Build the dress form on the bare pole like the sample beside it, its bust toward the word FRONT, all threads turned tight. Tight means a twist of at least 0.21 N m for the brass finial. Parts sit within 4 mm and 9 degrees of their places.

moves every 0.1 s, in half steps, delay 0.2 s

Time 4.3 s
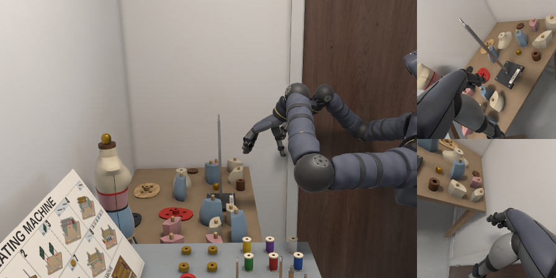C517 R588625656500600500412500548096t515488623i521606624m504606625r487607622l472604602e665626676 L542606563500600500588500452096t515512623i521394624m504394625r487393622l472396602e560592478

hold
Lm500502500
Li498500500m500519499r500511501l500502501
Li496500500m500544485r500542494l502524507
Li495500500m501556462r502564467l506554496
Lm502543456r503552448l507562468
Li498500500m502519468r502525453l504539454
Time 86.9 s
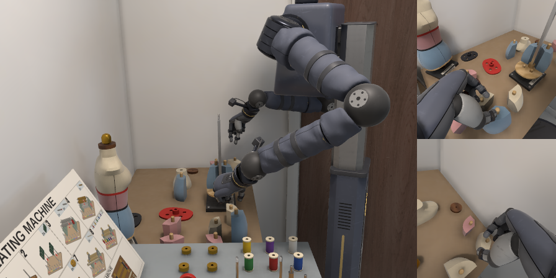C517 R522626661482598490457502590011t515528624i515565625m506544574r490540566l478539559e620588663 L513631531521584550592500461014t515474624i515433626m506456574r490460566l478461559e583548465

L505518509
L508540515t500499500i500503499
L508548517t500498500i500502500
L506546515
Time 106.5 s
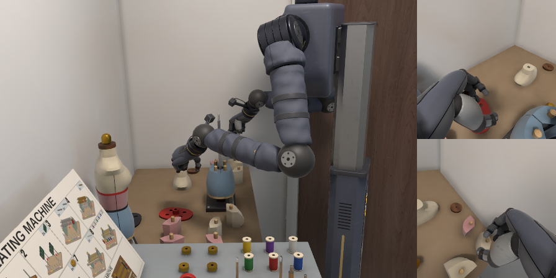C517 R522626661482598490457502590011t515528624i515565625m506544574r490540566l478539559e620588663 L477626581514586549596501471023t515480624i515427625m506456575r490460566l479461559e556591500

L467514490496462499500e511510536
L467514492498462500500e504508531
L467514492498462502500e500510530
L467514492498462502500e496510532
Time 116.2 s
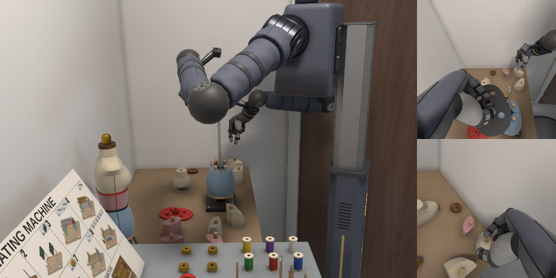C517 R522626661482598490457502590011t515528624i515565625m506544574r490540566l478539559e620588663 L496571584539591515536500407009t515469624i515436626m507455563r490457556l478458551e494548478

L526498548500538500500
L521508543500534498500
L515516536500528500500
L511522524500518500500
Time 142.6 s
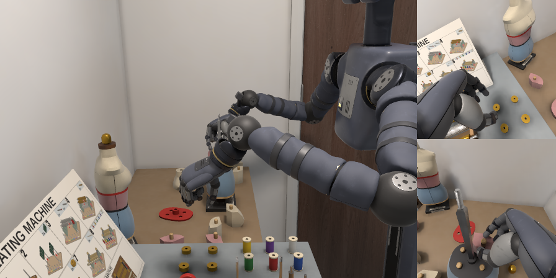C517 R502613604486584447403499525010t515529624i515565626m506543573r490540565l479539558e604597655 L490603468501597526600500497020t515478624i515428626m507457574r490460566l478461559e578577409

hold
hold
hold
R500484514 L496506512502488500500t500499500i500502500
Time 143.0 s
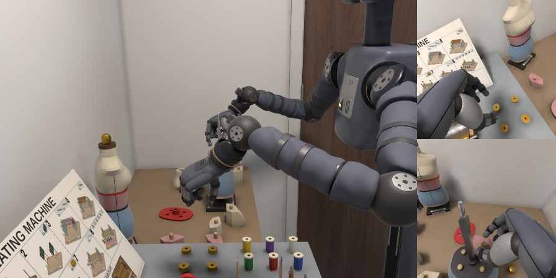C517 R502610604486584447403499525010t515529624i515565626m506543574r490540566l478539560e603596656 L490603468501597526600500497020t515478624i515428626m507457574r490460566l478461559e578577409

R498470530502502498500 L493514525504476501500t500494499i500507499m500500499r500500499
R484470546506508497500 L492522533506470501500t500499500i500502500m499500500r500500501
R468478558511516495500 L489524537506466501500t500493499i501506499m500500499r500500499
R455488567515520494500 L489526539506464501500t500499500i499500500m500500501r500500501
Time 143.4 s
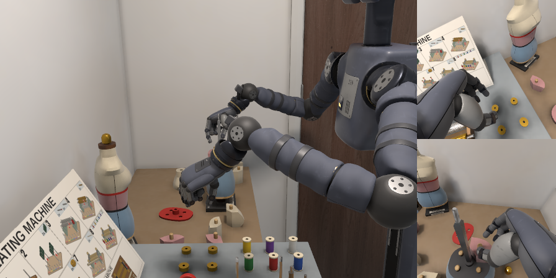C517 R502606608486585449403500526010t515529624i515565626m506543574r490540566l478539560e601592658 L489605472497596528600500509015t515475624i515432625m507457574r490460565l478461559e575581412

R446494572517522494500 L489526537506464501500t500497499i500504499r500500499l501500500
R444496575517522494500 L489526537506464503500t499502500i499498500r500500501
R444498573517522492500 L489524539506464503500t500497499i501504499m500500499r500500499
R447498570515520492500 L489524539506464503500t500492498i501508498m500500497r500500497l500500498
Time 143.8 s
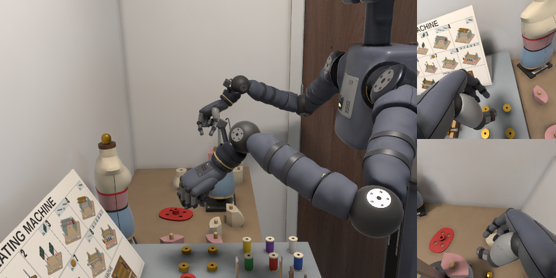C517 R491604624483590461409500540010t515529624i515565626m506543574r490540566l478539560e592589659 L486611480489595531593500535011t516472623i515434625m507457574r490460566l479461559e570591421

R451498564513520492500 L489526539506464503500t501488497i502513497
R459498555513518494500 L491526539505464505500i501509498m500500497r500500497l501500497
R466496544511514495500 L491524539505462505500t500508502i499491502m500500502r500500502l500500502
R476498531506510497500 L491524539503464504500i498488503r500500502l500500502e476528561
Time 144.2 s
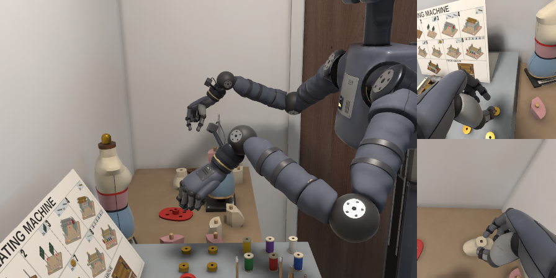C517 R480604640484595473416501554010t515529624i515565626m506543574r490540566l478539560e581586656 L483616489478593530580500560000t516464621i517444623m507457571r490460563l479460557e566599434

R483498522504506497500 L489524539503464504500e476524563
R491500511 L489524539503464504500t499504501m499500502r500500502l500500501e479524568
R498500504502502500500 L489526541503464504500r500500501e483522570
L489526541503464506500e485518573
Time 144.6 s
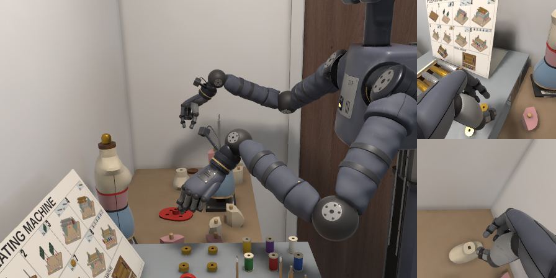C517 R475603646485597478419501559010t515529624i515565626m506543574r490540566l478539560e577585655 L480622497467591526560500580013t515473624i515434625m507457574r490460565l479461559e561605448

L491524539503464506500e485514573
L491524539501464506500e484510575
L489526541501464506500e486504577
L487526541501464506500
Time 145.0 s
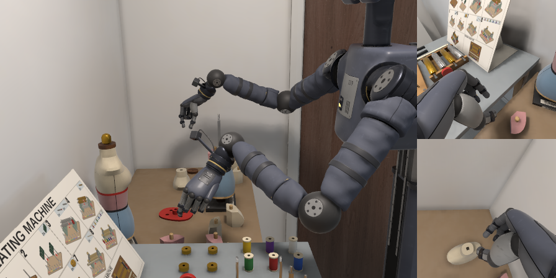C517 R475604646485597479420500560010t515529624i515565626m506543574r490540566l478539560e577585655 L478627505457588517536500593013t515474624i515433625m506457575r490460566l479461559e557609464

L489528539501464506500
L488532533501464506500
L486532528501464506500e482482564
L488530519499470506500e476476545
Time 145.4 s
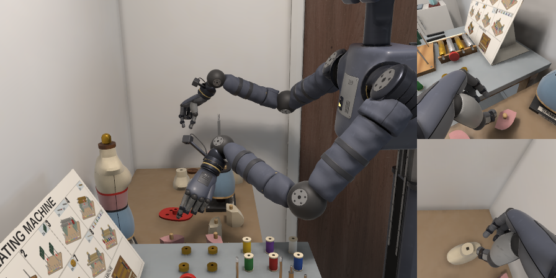C517 R475604646485597479420500560010t515529624i515565626m506543574r490540566l478539560e577585655 L475633514449586505509500600013t515474624i515433625m506457575r490460566l479461559e555608482

L491526509499478504500e480478530
L496516501500488502500e490488515
Le496496503
hold
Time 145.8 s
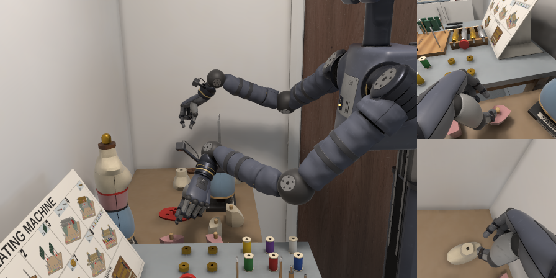C517 R475604646485597479420500560010t515529624i515565626m506543574r490540566l478539560e577585655 L472639517446584494489500599013t515474624i515433625m506457575r490460566l479461559e551604489

hold
L492520499e494494501
L484540498e488488502
L480548497t501496499i501504499m500500499r500500499e485484506
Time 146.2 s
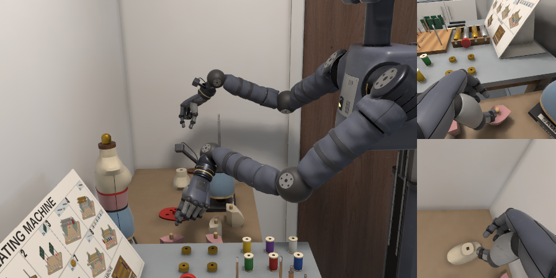C517 R475604646485597479420500560010t515529624i515565626m506543574r490540566l478539560e577585655 L472640517446584493488500599013t515474624i515433625m506457575r490460566l479461559e550603489

L482546498502500500500t500498500i500501500r499500500e487486510
L486536498t500497500i500503500e489488509
L492524499t500494499i500506499m500500497r500500498l500500498e491490507
Lt500500501i499500500m500499501r500500501l501500500
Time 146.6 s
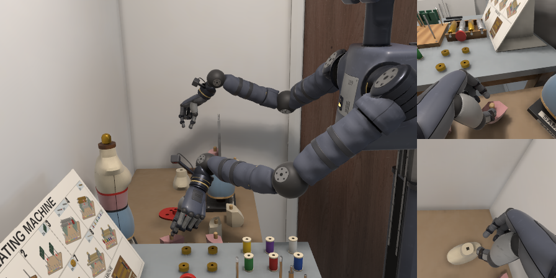C517 R475604646485597479420500560010t515529624i515565626m506543574r490540566l478539560e577585655 L468650516446584493488500599010t515471624i516435625m506457574r490460566l479461559e547600491

L498502498500500500500
L500500498r500500501l500500501
Lt500495500i500503500
hold
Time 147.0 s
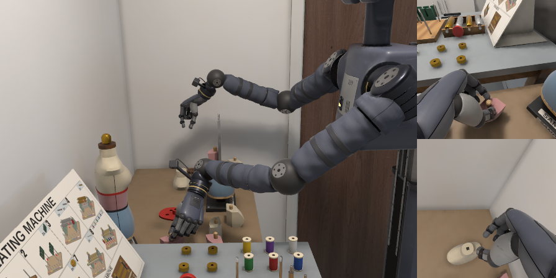C517 R475604646485597479420500560010t515529624i515565626m506543574r490540566l478539560e577585655 L467652516446584493488500599009t515471625i515435625m506456574r490460566l479461559e547599491

Lt500494499
Lt500495500i500504500
Lt500496500
Lt500496500i500504500
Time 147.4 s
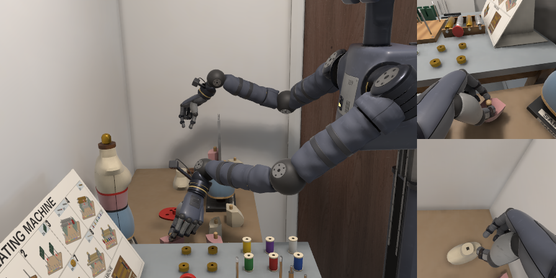C517 R475604646485597479420500560010t515529624i515565626m506543574r490540566l478539560e577585655 L467652516446584494488500599003t515466624i515439625m506456575r490460566l478461559e547599491

Lt500498499i500502499m500500499
Lt500494498i501506498m500500498r500499498l501500499
Lt500492497i501508497m500500497r500500497l501500497
Lt501492497i501507498m500500497
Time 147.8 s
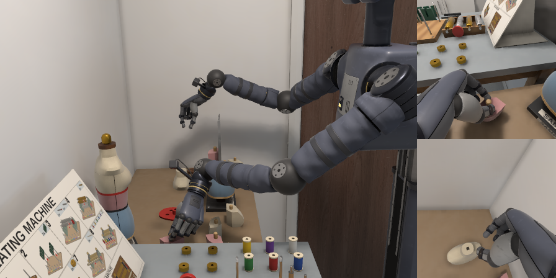C517 R475604646485597479420500560010t515529624i515565626m506543574r490540566l478539560e577585655 L467652516446584494488500599001t515464624i516441625m506456574r490460565l478461559e547599491

Li501507498m500500497r500500497
Lm500500497r500500497l501500498
Lm500500497l501499498
Lm500500497r500500497l500499498
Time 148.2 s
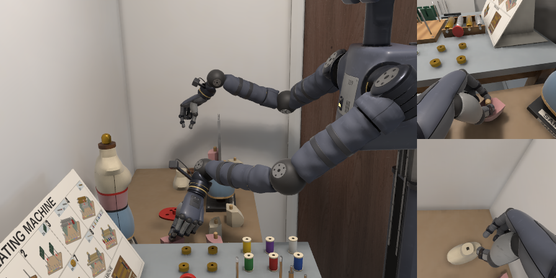C517 R475604646485597479420500560010t515529624i515565626m506543574r490540566l478539560e577585655 L467652516446584493488500599000t515463624i516441625m506456570r490460561l479460556e547599491

Li501507498m500500497l500500498
L502486502
L503462504m500500497r500499498l500499498e482484482
L505450507500506500500e478480467
L511456511500516500500e489494460
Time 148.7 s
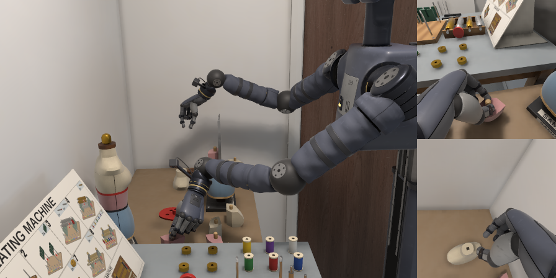C517 R475604646485597479420500560010t515529624i515565626m506543574r490540566l478539560e577585655 L467649517446584493488500599000t515463624i516441625m506455566r490460559l479460553e546598490

L516464516500526500500m500500497r500499498l500499498
L523468523500532500500
L526472530500536500500
L526478532500538500500r499498499
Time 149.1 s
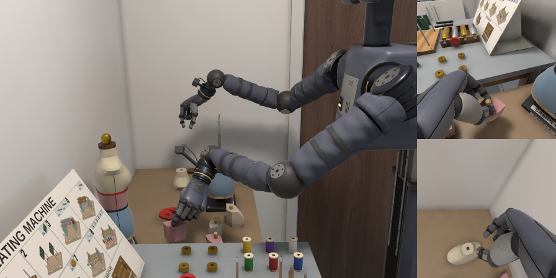C517 R475604646485597479420500560010t515529624i515565626m506543574r490540566l478539560e577585655 L471640521446584503506500600000t515463624i516441625m506455563r490459556l478458551e545598480

L526480532500538500500
L528480534500538500500e500496466
L528478534500538500500
L526478532500538500500
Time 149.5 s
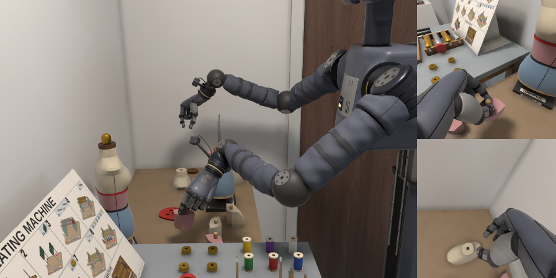C517 R475604646485597479420500560010t515529624i515565626m506543574r490540566l478539560e577585655 L477635529449584518534500594000t515463624i516441625m506455563r490457556l478458551e546599472

L526480534500538500500
L526478534500536500500
L526478534500536500500e495488473
L526478534502538500500e493486473
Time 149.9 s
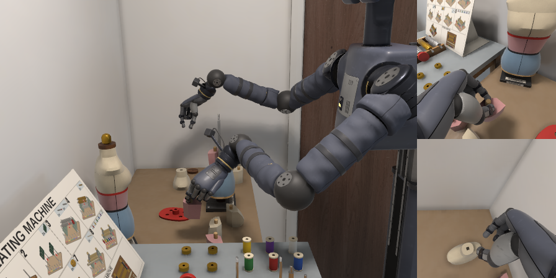C517 R475604646485597479420500560010t515529624i515565626m506543574r490540566l478539560e577585655 L483631536456584532559501581000t515463624i516441625m506455563r490457556l478458551e546598466

L526480532502538500500e495486475
L526480534500538498500
L524478533500538500500
L526478534500538500500
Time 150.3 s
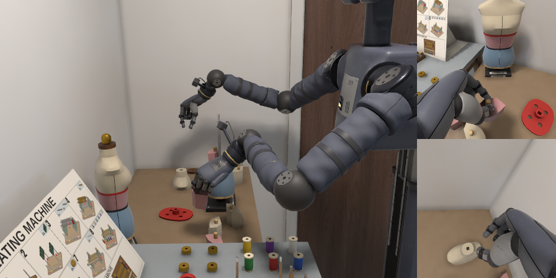C517 R475603646485597479420500560010t515529624i515565626m506543574r490540566l478539560e577585655 L489626544467584543580500560000t515463624i516441625m506455563r490457556l478458551e544595461

L526478534500538500500
L526478536500538500500e490480487
L526480536502538500500e488478486
L524480533502538498500
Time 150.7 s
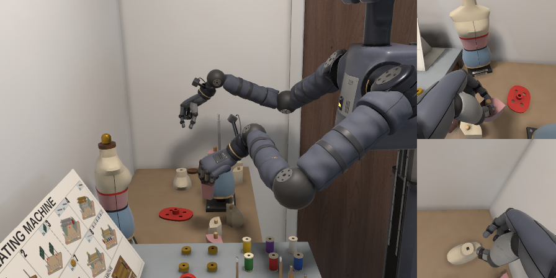C517 R475604646485597479420500560010t515529624i515565626m506543574r490540566l478539560e577585655 L495621553481584551594500535000t515463624i516441625m506455563r490457556l478458551e543591458

L524478533500538498500
L526476536500536500500
L526478536500536500500
L525480538500538500500
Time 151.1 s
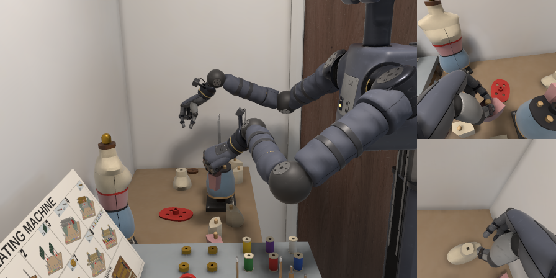C517 R475604646485597479420500560010t515529624i515565626m506543574r490540566l478539560e577585655 L501617560496584554600500507000t515463624i516441625m506455563r490457556l478458551e540587456

L523480537500538500500e481470504
L523478537502538500500e475456505
L523480539502538500500e477456509
L521482539500538500500
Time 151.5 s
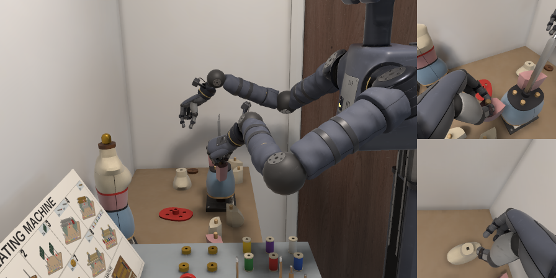C517 R475604646485597479420500560010t515529624i515565626m506543574r490540566l478539560e577585655 L507612569512584553598500478000t515463624i516441625m506455563r490457556l478458551e536580457

L519482541500536500500
L513486540500534500500
L508488543500526500500
L502492549500512500500t502493498i501508497
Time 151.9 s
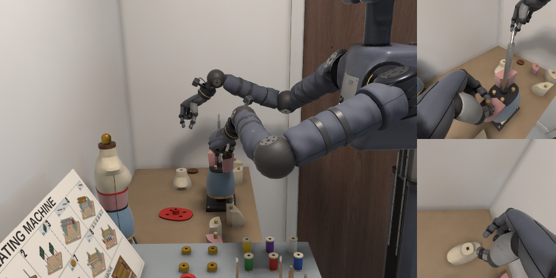C517 R475604646485597479420500560010t515529624i515565626m506543574r490540566l478539560e577585655 L512609578526584548588500452000t515463624i516441625m506455563r490457556l478458551e532573462

L494498546500504500500
L487504535
L487506521
hold
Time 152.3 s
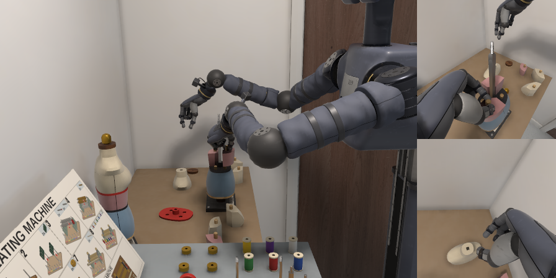C517 R475604646485597479420500560010t515529624i515565626m506543574r490540566l478539560e577585655 L511608587529584546585500447000t516463624i516442625m506455563r490457556l478458551e530572471

hold
hold
hold
L499502504500496500500
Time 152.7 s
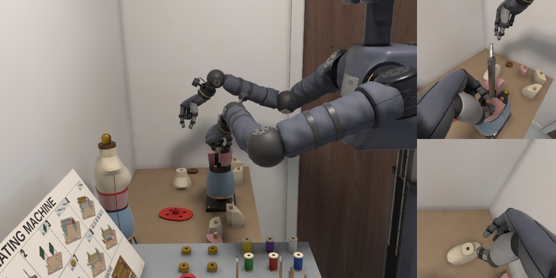C517 R475604646485597479420500560010t515529624i515565626m506543574r490540566l478539560e577585655 L510609588529584546585500447000t516463624i516442625m506455563r490457556l478458551e530572473

L499506508500494500500
L501508508502492500500
L501508506502492500500
hold
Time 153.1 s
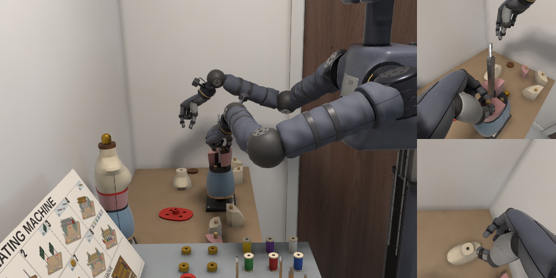C517 R475604646485597479420500560010t515529624i515565626m506543574r490540566l478539560e577585655 L510610589527584548587500450000t516463624i516442625m506455563r490457556l478458551e531574474

hold
L500500500
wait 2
L500502500
L500506498
L500508498e498496500
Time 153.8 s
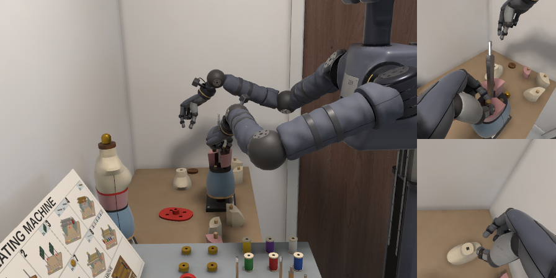C517 R475604646485597479420500560010t515529624i515565626m506543574r490540566l478539560e577585655 L510611590526584548588501452000t516463624i516442625m506455563r490457556l478458551e531575474

L498510500
L498510500
L502512500
L502512500
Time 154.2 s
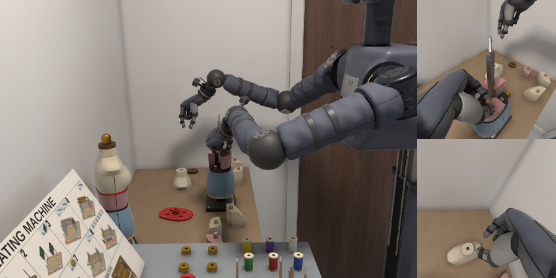C517 R475604646485597479420500560010t515529624i515565626m506543574r490540566l478539560e577585655 L510613590526584548588501452000t516463624i516442625m506455563r490457556l478458551e531575474

L502510500
L502506500
hold
L500506500498500500500
